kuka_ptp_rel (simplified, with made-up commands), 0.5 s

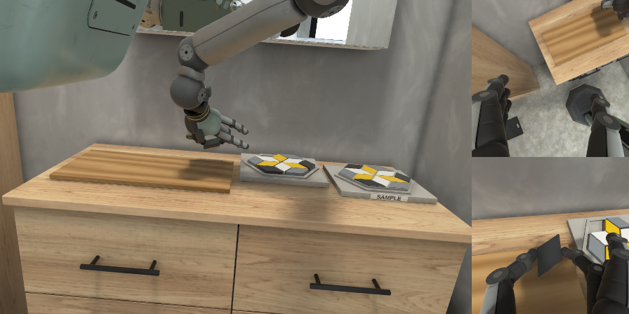R joints 86 25 -115 92 -56 -54 -112, 689 -178 84, 73 -23 -64, -18 -97 15, 36, tips 0 -29 145, 23 90 138, 0 24 146, -23 94 137. L joints -54 107 86 144 -84 10 -138, 425 265 333, 41 -13 -90, -51 -85 -11, 126, tips 0 76 145, 23 -74 147, 0 -74 147, -23 -74 147. Torso joints 818. Base. Camera -208 -209 315, 96 -4 -29, -2 -100 7

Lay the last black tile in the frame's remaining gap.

R: PTP_REL {A1 -2.35, A2 0.07, A3 0.31, A4 -15.15, A5 -2.22, A6 0.00, A7 2.17}
R: GRIP(20.7)
